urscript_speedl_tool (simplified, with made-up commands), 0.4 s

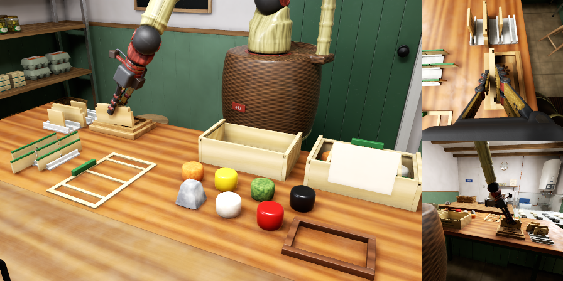R -321 386 1122, -49 84 24, 44 -1 90, 11. Base. Camera 472, 0 41 91, 100 0 0

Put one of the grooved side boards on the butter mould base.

speedl(in_tool([-0.007, -0.001, 0.011, -0.01, 0.04, 0.00]), a=5)
rq_move(255)
set_base([0.000, 0.000, 0.000])
